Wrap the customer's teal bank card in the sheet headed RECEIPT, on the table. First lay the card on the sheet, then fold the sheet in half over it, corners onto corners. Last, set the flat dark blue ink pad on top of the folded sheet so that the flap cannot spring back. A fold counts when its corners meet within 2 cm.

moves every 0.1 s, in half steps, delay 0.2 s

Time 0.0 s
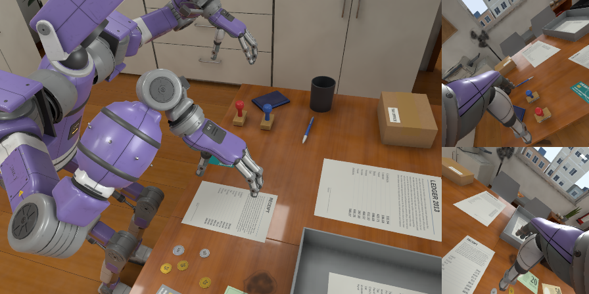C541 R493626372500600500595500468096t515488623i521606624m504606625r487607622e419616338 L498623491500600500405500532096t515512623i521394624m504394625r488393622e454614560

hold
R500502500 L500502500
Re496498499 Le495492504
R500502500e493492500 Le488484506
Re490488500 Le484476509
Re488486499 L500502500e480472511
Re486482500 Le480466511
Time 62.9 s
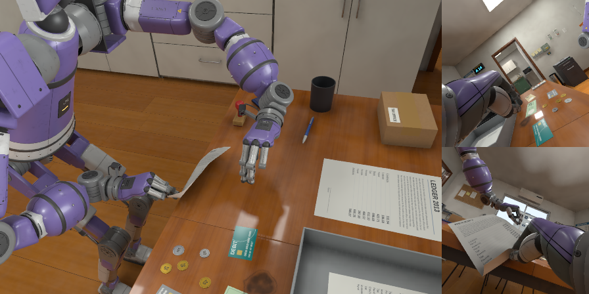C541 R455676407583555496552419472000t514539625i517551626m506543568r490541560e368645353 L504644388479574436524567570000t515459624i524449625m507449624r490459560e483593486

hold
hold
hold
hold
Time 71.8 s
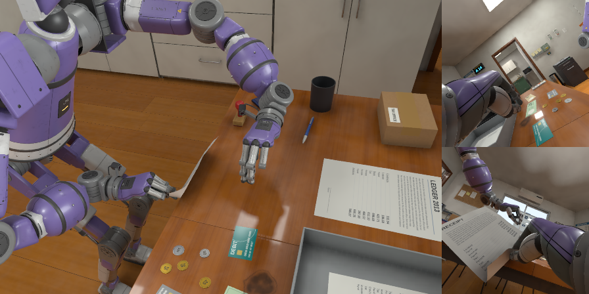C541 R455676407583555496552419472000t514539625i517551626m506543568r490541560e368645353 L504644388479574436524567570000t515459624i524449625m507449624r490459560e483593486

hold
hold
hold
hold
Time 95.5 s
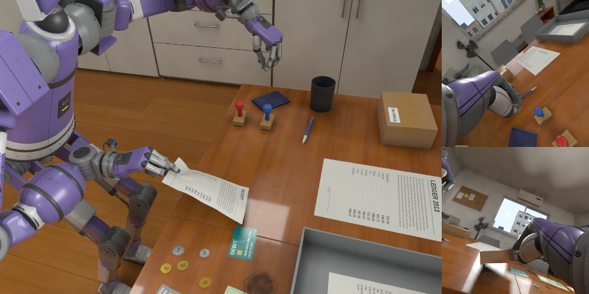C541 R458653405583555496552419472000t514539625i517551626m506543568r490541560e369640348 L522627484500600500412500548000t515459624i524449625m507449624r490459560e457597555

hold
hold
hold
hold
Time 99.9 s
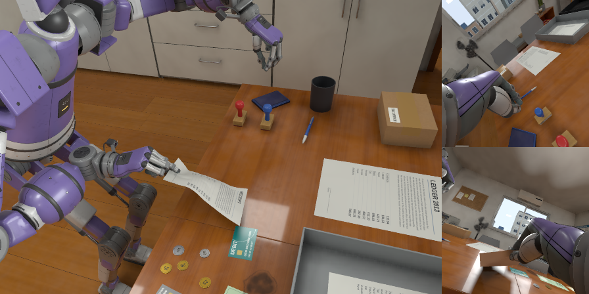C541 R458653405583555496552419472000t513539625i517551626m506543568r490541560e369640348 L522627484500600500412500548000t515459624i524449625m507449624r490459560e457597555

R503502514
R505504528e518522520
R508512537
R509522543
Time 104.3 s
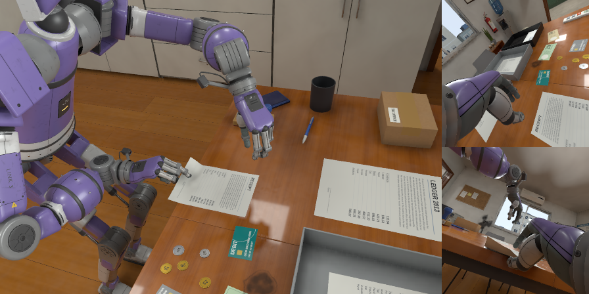C541 R460674420583555496552419472014t515526625i516568625m506543574r490540566e374653362 L506645406500600500455500589032t515477625i524430626m507430626r490460566e480612497

L484554404498524499500e485508412
L486562408498524499500
L486572415498524499500
L490566437498520499500
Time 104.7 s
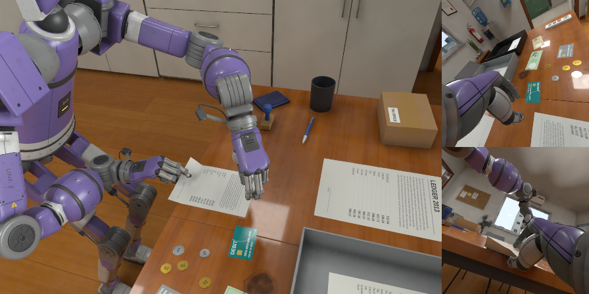C541 R460674420583555496552419472014t515526625i516568625m506543574r490540566e374653362 L502656384500600499472501596032t515477625i524430626m507430626r490460566e476614477

L496552463498514499500e479506454
L501530484
hold
L500500500
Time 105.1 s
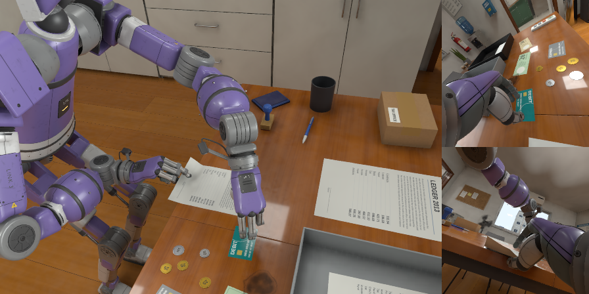C541 R460674420583555496552419472014t515526625i516568625m506543574r490540566e374653362 L500669372500600499485501599032t515477625i524430626m507430626r490460566e471616465

hold
L500502500
L500516500e499500497
L498532499e498500496
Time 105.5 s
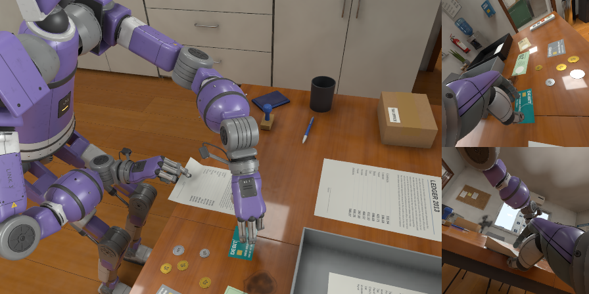C541 R460674420583555496552419472014t515526625i516568625m506543574r490540566e374653362 L500669372500600499485501599032t515477625i524430626m507430626r490460566e471616465

L500532500e496500495
L500526500e496502495
L502518501e498500496
L506518502e499500497
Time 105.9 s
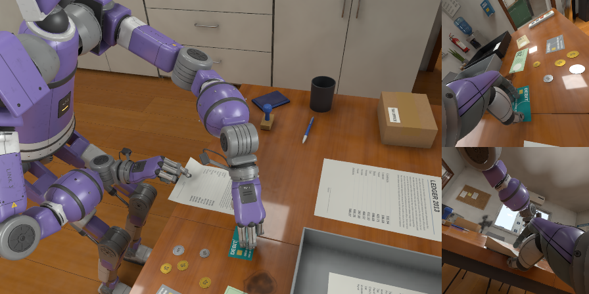C541 R460674420583555496552419472014t515526625i516568625m506543574r490540566e374652362 L500674371500600498485502599033t515477625i524430626m507430626r490460566e470616464

L518518502t500498500e497498493
R501500498 L527518504e495496489
L535518512498498499500e499496494
L542518524498496499500t496499500e504500505
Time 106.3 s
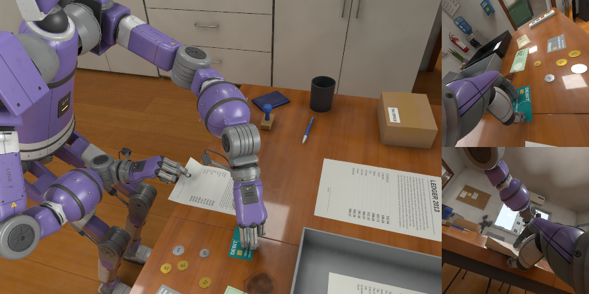C541 R460674420583555496552419472014t515526625i516568625m506543574r490540566e374653362 L502674371500600499485501599032t518477625i524430626m507430626r490460566e470613461

L543518540498494499500t495501500
L542518551500494500500t495503500
L539516566500492500500t496505501
L535516575500490500500i500501500
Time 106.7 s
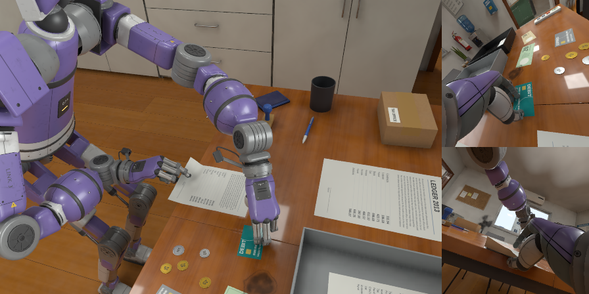C541 R460674420583555496552419472014t515526625i516568625m506543574r490540566e374653362 L510674376500600498482502598026t516471623i524430625m507430625r490460566e472613465

L534516584503490499500t499504501m499500500
L529516581503490499500t499506501
L528516583503488499500t499508501
L525516583503486502500t499509501i499502500
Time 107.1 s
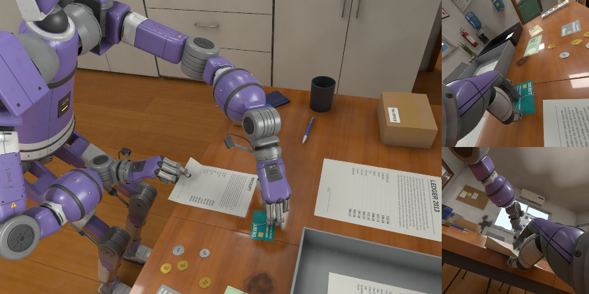C541 R460674420583555496552419472014t515526625i516568625m506543574r490540566e374653362 L517674390501600497475503597027t515472624i524429625m506430625r490460566e477614481

L525516583503484502500m500501500
L524516582503482499500t498509502m501500500
L524516585503480499500
L524516585503478502500t497509502
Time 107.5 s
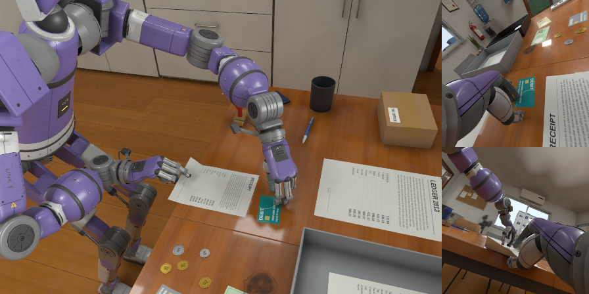C541 R460674420583555496552419472014t515526625i516568625m506543574r490540566e374653362 L523674406501600497465503594029t516474624i524430625m506430625r490460566e479615496

L525516587503474502500t496511501e495496567
L520516587503474499500t495511501e492496568
L510516587503470499500t494511501e484500572
L498516584502466501500t494510501e480502571
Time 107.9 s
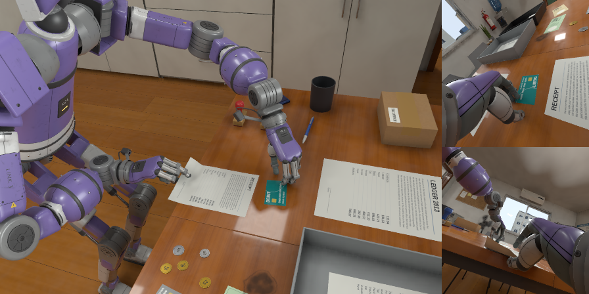C541 R460674420583555496552419472014t515526625i516568625m506543574r490540566e374653362 L528674422501600498449502586029t517474624i523431625m507430625r490460566e478613509

L488516567502468501500t494510501i501500500
L479516548503474499500
L476516539503476499500t496511501i501499500
L473516535500476500500
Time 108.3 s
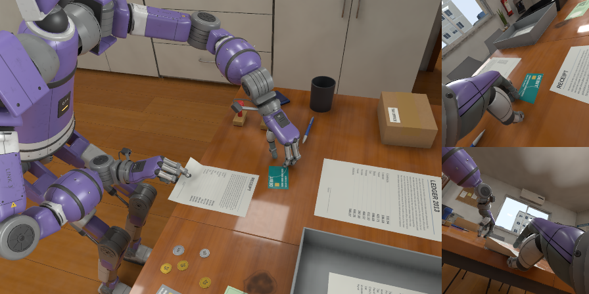C541 R460674420583555496552419472014t515526625i516568625m506543574r490540566e374652362 L527674436501600498431502572030t514475624i524431625m507430625r490460566e475613521

L467516533502474501500t499511501
L462516530502472501500t500511501i499500500
L460516526502470501500t501512501
L459516525500470500500t502511501
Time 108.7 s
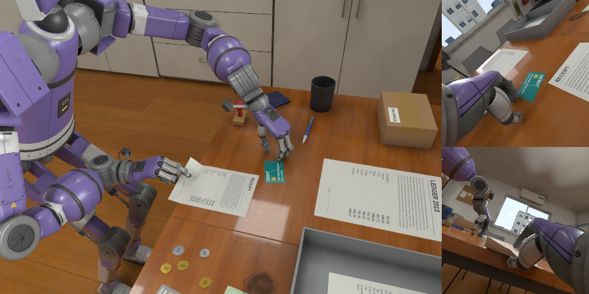C541 R460674420583555496552419472014t515526625i516568625m506543574r490540566e374652362 L522674443502600499419502559031t511475624i524430625m507430625r490460566e472615527

L456516521500472500500t503512501
L456516518502472501500t504511502e489514509
L454516517502472501500t504511502e491514506
L455514515500472500500t505511502e489516505
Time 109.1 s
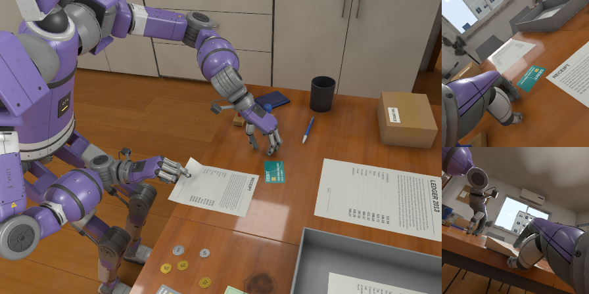C541 R460674420583555496552419472014t515526625i516568625m506543574r490540566e374652362 L514674447502600499409502541031t512476624i523430625m507430625r490460566e470618530

L455516513500474500500
L456516511500476500500
L454516510502476501500t503513501
L452516510502476501500t502513501
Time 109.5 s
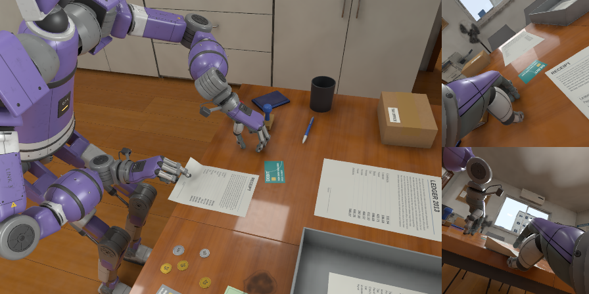C541 R460674420583555496552419472014t515526625i516568625m506543574r490540566e374652362 L506674450502600499402502522030t515475624i523430625m507430625r490460566e468620531

L443516512502474501500t501513501
L439516514502474501500t499513502e493522493
L442514514502480501500e497512493
L449514514503486499500t497509501m500501500e497510498
